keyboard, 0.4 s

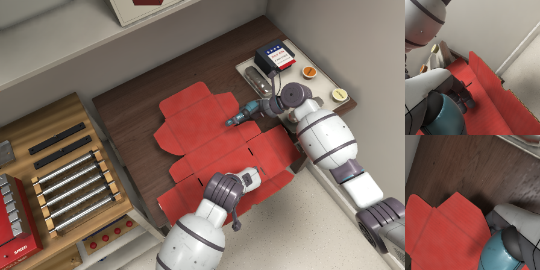R 49 922 529, -89 15 -43, -9 86 50, 62, tips 21 17 153, 30 99 155, 6 99 155. L 68 963 310, -27 93 25, -86 -12 -50, 63, tips 21 -17 154, 30 -100 154, 6 -100 154. Base. Camera 1754, -4 89 46, 100 5 0

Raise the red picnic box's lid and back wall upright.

R> d3 r7 s6 i3 j2 x1 index 0 0 -1 L> a51 f18 w22 k2 q1 l7 x1 index 0 1 1
